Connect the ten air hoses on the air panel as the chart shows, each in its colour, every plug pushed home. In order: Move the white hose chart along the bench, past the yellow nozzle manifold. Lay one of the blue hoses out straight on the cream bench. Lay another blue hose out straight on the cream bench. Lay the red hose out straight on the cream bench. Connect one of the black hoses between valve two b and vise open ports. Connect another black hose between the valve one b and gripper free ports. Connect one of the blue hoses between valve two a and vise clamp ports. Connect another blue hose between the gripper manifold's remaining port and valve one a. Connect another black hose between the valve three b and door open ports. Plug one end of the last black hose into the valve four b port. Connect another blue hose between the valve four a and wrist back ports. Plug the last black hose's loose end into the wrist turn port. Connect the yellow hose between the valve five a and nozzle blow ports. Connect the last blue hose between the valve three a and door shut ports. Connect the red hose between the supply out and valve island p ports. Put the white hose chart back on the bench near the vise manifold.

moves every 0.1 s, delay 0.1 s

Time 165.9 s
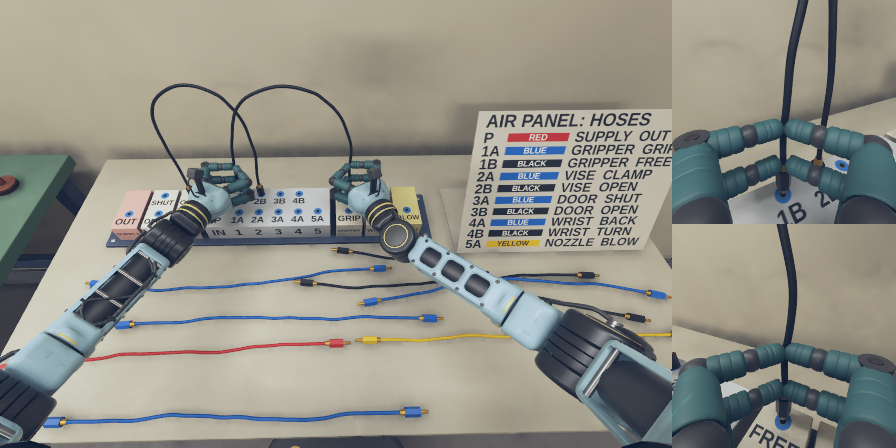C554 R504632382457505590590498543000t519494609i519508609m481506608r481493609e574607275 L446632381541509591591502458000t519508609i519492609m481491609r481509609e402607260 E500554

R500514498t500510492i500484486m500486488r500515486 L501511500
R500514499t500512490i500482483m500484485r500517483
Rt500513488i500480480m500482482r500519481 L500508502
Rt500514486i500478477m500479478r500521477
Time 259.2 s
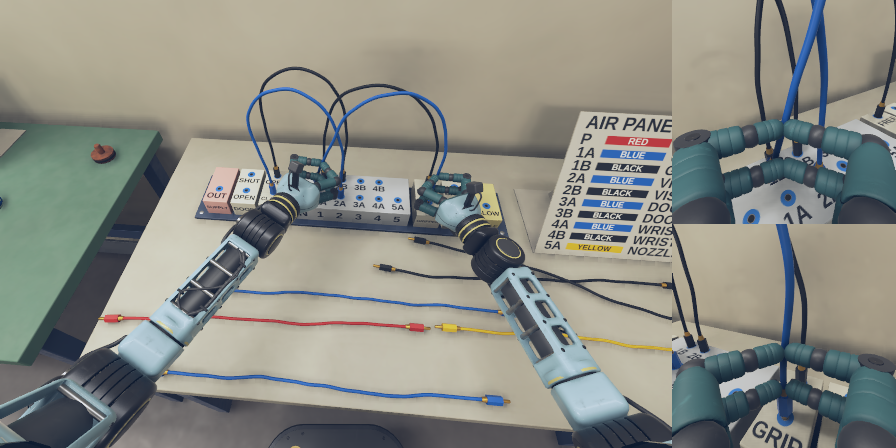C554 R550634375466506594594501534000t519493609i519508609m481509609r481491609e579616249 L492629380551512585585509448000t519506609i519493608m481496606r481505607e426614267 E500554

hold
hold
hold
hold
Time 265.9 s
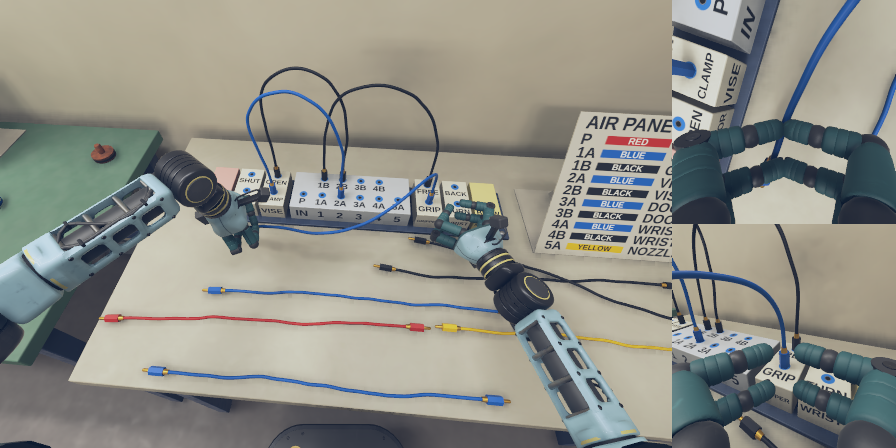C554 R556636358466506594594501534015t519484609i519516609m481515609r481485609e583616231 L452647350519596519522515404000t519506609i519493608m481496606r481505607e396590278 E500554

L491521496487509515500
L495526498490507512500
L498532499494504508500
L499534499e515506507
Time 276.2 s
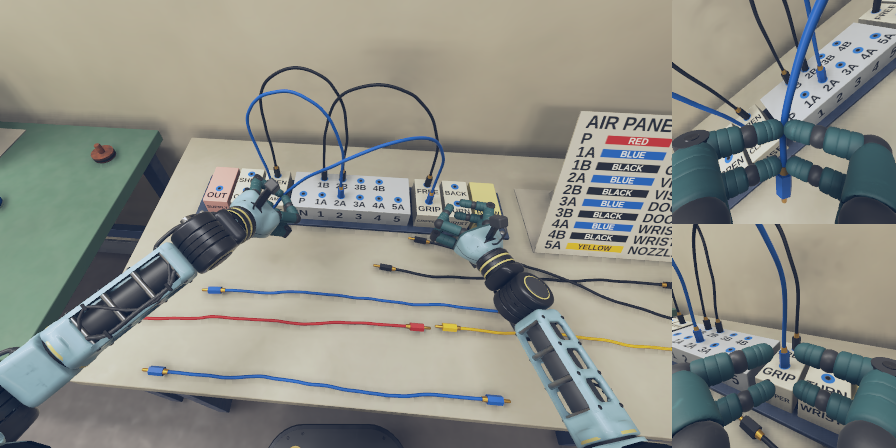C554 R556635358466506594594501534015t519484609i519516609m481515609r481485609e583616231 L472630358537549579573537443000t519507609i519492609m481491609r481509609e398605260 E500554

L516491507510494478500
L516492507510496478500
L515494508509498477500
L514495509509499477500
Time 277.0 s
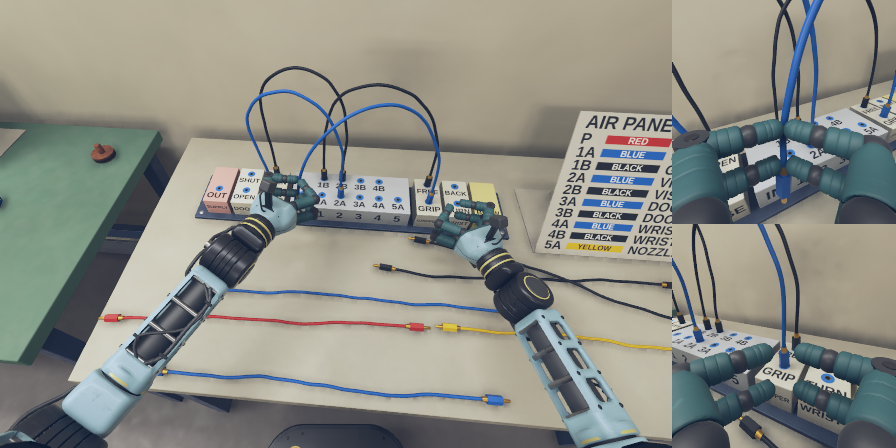C554 R556635358466506594594501534015t519484609i519516609m481515609r481485609e582616232 L482625365548512587587505451000t519507609i519492609m481491609r481509609e415616251 E500554

L517505527t500494496i500509494m500510493r500491493
L520507533503501494500t500494495i500510492m500511492r500490492
L520507535t500493495r500489492
L519507532
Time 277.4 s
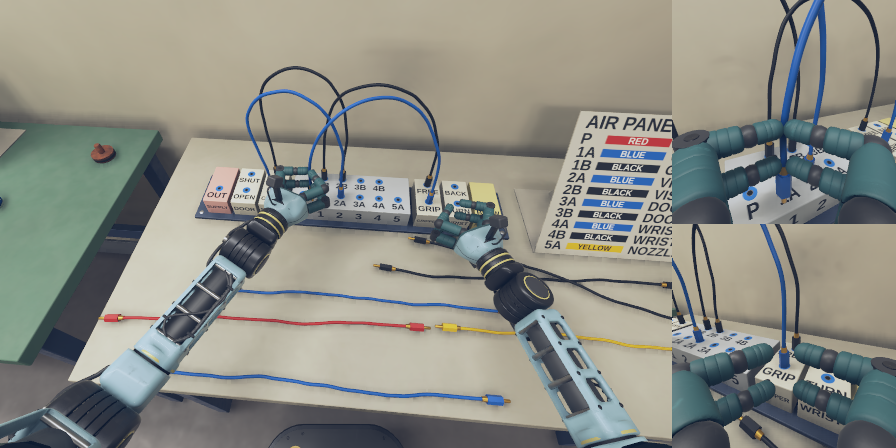C554 R556635358466506594594501534015t519484609i519516609m481515609r481485609e583616231 L487627374551501586586496449000t519507609i519492609m481491609r481509609e423617258 E500554

L513504522
hold
hold
Lt500494496i500509493m500510493r500491493
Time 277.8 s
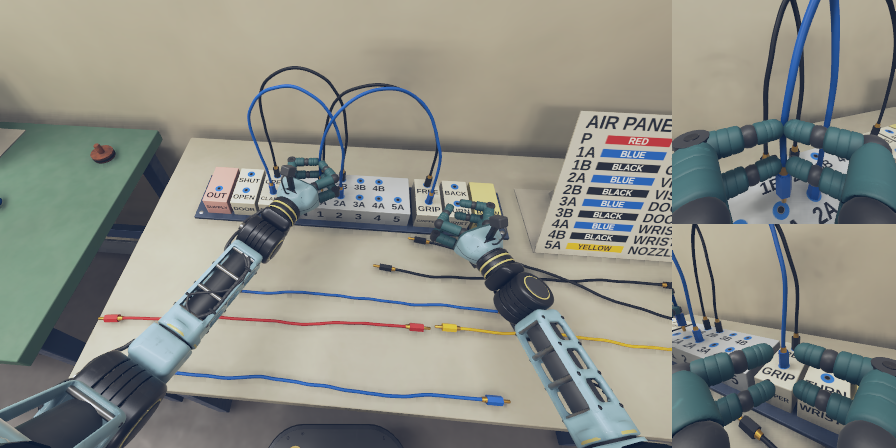C554 R556636357466506594594501534015t519484609i519516609m481515609r481485609e582616231 L492628381551500586586496449000t519507609i519492609m481491609r481509609e429615266 E500554

L500499499t500496498i500506496m500506496r500494496
Lt500497498i500505497r500495497
L500500499501500501500
L499502497505500503500m500506496
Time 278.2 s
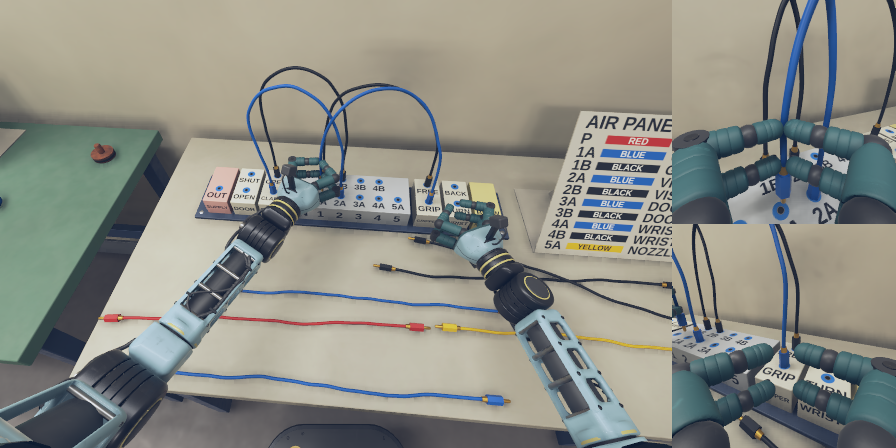C554 R556635358466506594594501534015t519484609i519516609m481515609r481485609e582616231 L492628381551501586586496449000t519508609i519492609m481490609r481509609e429615267 E500554

L499505496507500504500
L500506496
L500507497
L500506498
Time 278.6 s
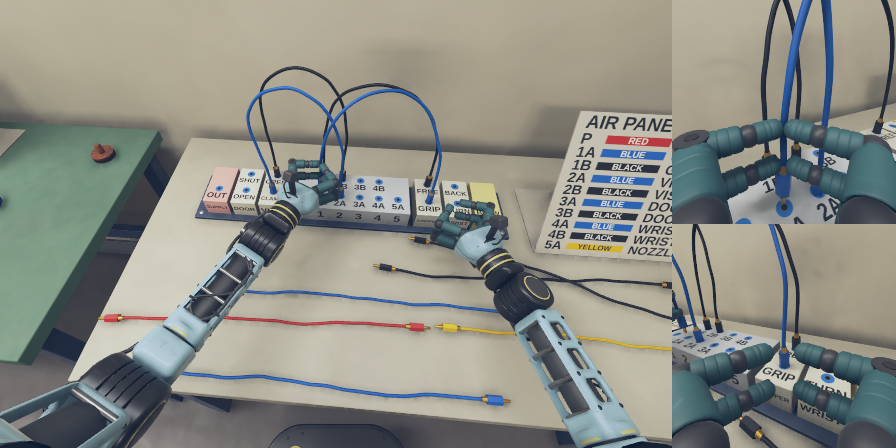C554 R556635358466506594594501534015t519484609i519516609m481515609r481485609e582616231 L492630381551497586586502449000t519508609i519492609m481490610r481509609e431615266 E500554

L500505499
hold
hold
L499500499
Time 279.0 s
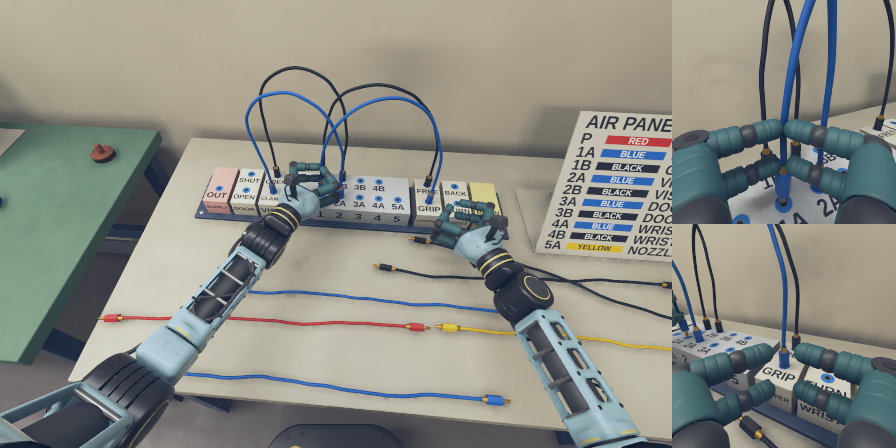C554 R556635358466506594594501534015t519484609i519516609m481515609r481485609e582616231 L492631380551497586586502449000t519508609i519492609m481490610r481509609e432615266 E500554

hold
hold
hold
L500500499
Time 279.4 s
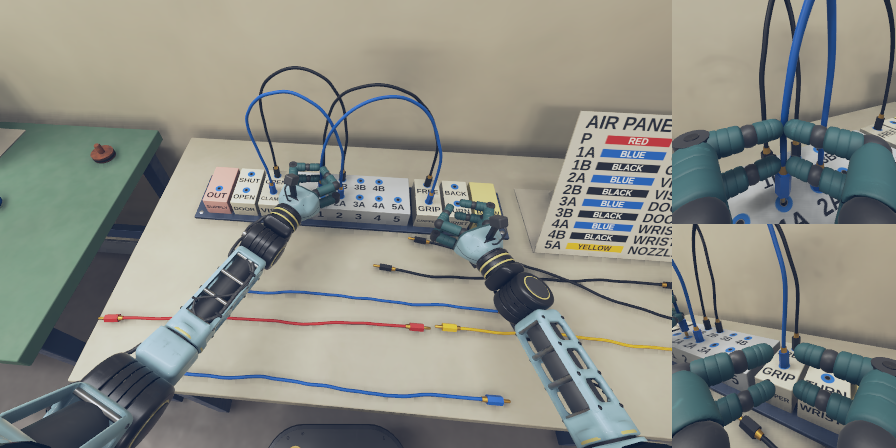C554 R556635358466506594594501534015t519484609i519516609m481515609r481485609e582616231 L492632381551497586586502449000t519508609i519492609m481490610r481509609e431615266 E500554

L500501499
L500503499
L500505499
L500507499
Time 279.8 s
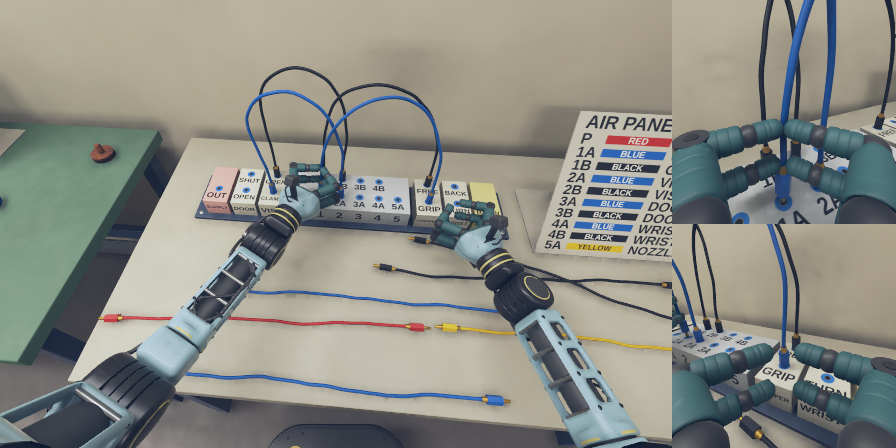C554 R556635358466506594594501534015t519484609i519516609m481515609r481485609e582616231 L492632381551497586586502449000t519508609i519492609m481490610r481509609e432615266 E500554

L500508499
L499507499
Lt500496497i500506496m500507495r500494496
Lt500495497i500507495m500508494r500493495
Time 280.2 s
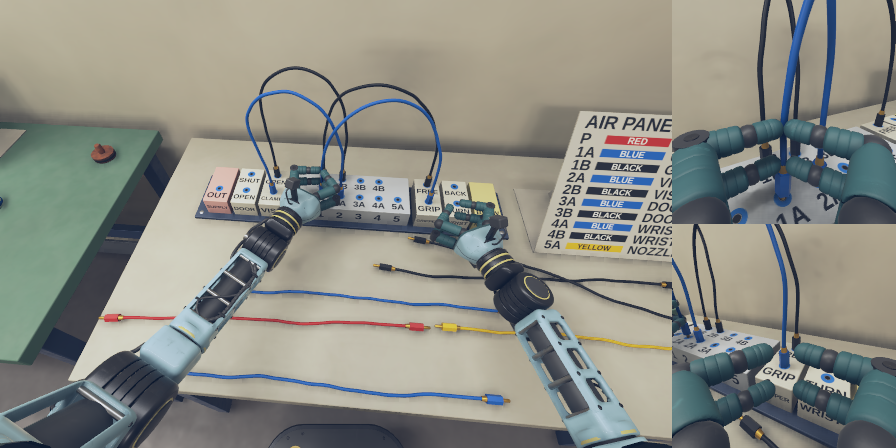C554 R556635358466506594594501534015t519484609i519516609m481515609r481485609e582616232 L492634381551497586586502449000t519508609i519492609m481490610r481509609e433615267 E500554

Lt500495496i500508494m500510493r500492494
Lt500494496i500509493m500511492r500491494
Lt500493495i500510492m500511491r500490493
L499502498t500489491i500516486m500517484r500484486
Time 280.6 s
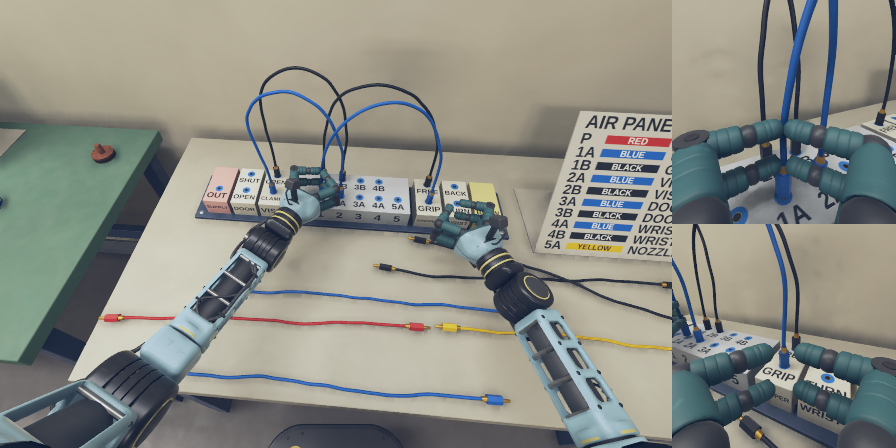C554 R556635358466506594594501534015t519484609i519516609m481515609r481485609e582616232 L492634381551497586586502449000t519507609i519492609m481490610r481509609e433615267 E500554

L499504498t500485485i500522476m500523475r500478477
L499507499m500523474r500478476
L500511499t500485485i500522476
L500514499m500523474e509500500
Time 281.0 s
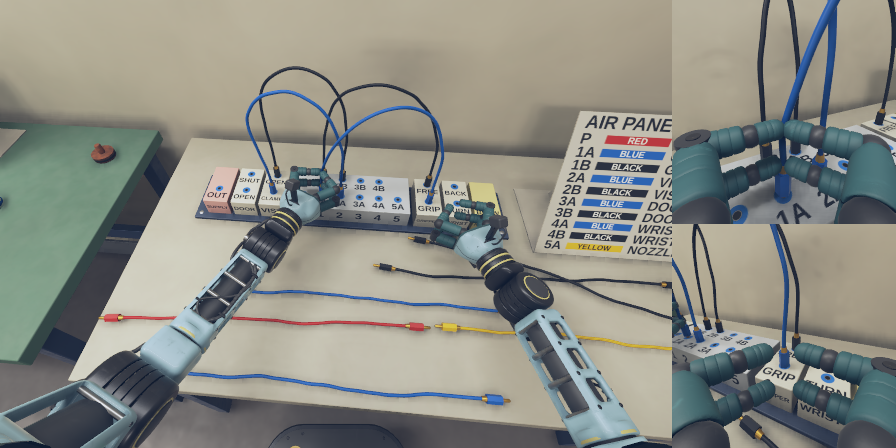C554 R556635358466506594594501534015t519484609i519516609m481515609r481485609e582616232 L492635381551497586586502449000t519507608i519493608m481491609r481508608e433615267 E500554

L499515498
L498516498
L499516500t500486486i500521478m500522476r500480479
L500513502t500487488i500519481m500520479r500482482
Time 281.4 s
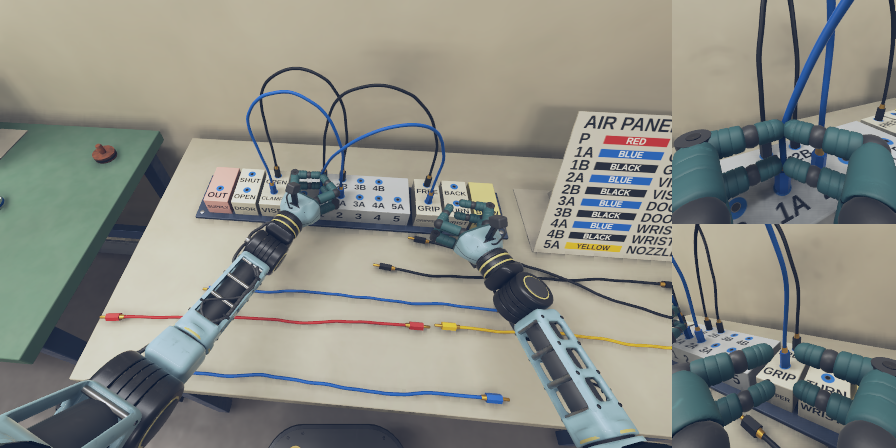C554 R556635358466505594594500534015t519484609i519516609m481515609r481485609e582616233 L492637381551496586586503449000t519507608i519493608m481491609r481507607e435615268 E500554

L501513502t500489490i500517484m500518482r500484485
L501509502t500490492i500515487m500516486r500486488
L500502501t500492494i500512490m500514489r500488491
L500499500t500493495i500510492m500511491r500491493
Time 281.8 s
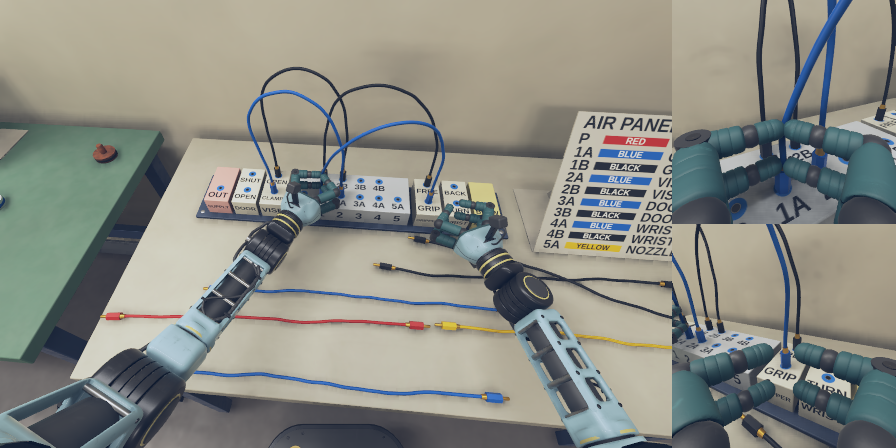C554 R556635358466505594594500534015t519484609i519516609m481515609r481485609e582616233 L492637382551497586586503449000t519507608i519493608m481491609r481507608e435615269 E500554

L500498500t500495497i500507495m500509494r500494496
Lt500497498i500504497m500506496r500497498
Lm500505497r500497499
Li500504497r500497499
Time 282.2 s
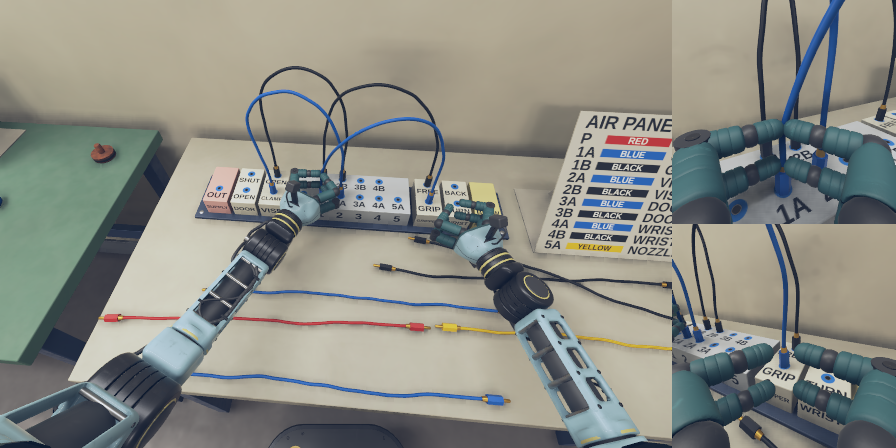C554 R556636358466506594594501534015t519484609i519516609m481515609r481485609e583616232 L492636380551498586586502449000t519507609i519492609m481490610r481508608e434616266 E500554

L500499499501500500500t500497498
Li500504497
L500500499t500500499i500501498m500503497r500499499
Lt500505499i500496499m500498498r500504500
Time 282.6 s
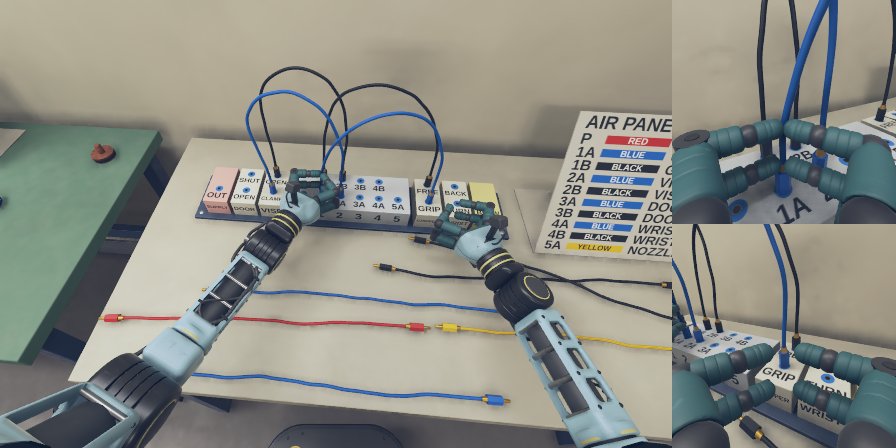C554 R556635358466506594594501534015t519484609i519516609m481515609r481485609e582616232 L492636380551497586586503449000t519507609i519492609m481490610r481508608e434616266 E500554

L499500498t500508500i500493500m500495499r500507501
L498500495t500507500i500493500m500495499r500507501
L490498483m500496500
L482497469i500498500
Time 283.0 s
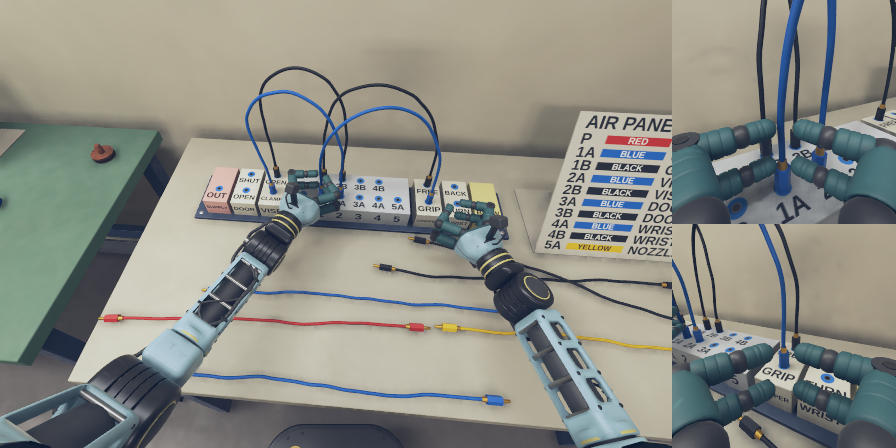C554 R556636358466506594594501534015t519484609i519516609m481515609r481485609e582616231 L492636379551497586586503449013t519515609i519485609m481485609r481515609e434616265 E500554

L476496458
L475496456
L481496467
hold
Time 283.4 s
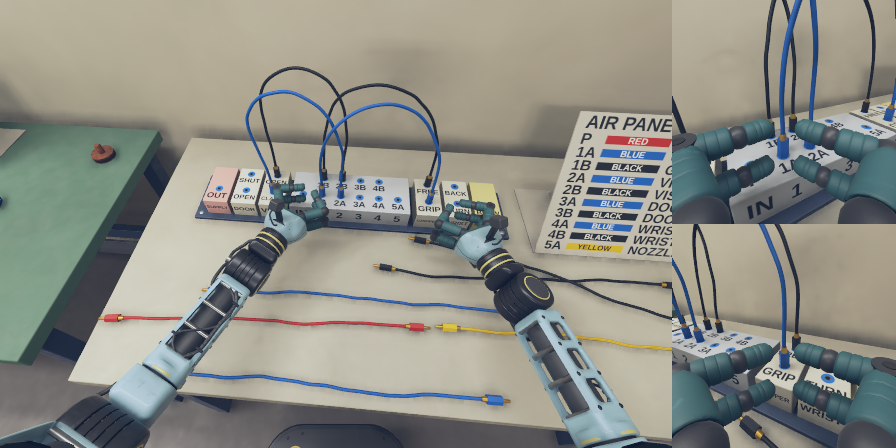C554 R556635358466506594594501534015t519484609i519516609m481515609r481485609e582616232 L485636368551498586586503449015t519516609i519484609m481484609r481516609e426618254 E500554

hold
hold
hold
hold
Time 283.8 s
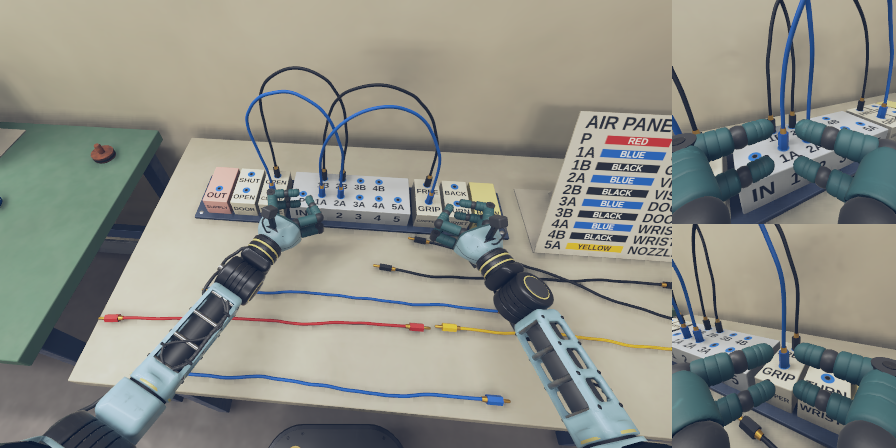C554 R556636358466506594594501534015t519484609i519516609m481515609r481485609e582616231 L483635365551497586586503449015t519516609i519484609m481484609r481516609e423619250 E500554

hold
B500499499
B501492494
B503479484
B505464472
